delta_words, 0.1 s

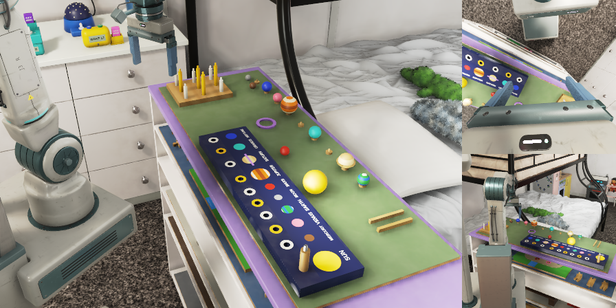R -194 494 1140, 0 100 0, -81 0 59, 110. Base. Camera 754, -1 56 83, 100 1 0

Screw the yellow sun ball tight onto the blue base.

R right 0 B521499436
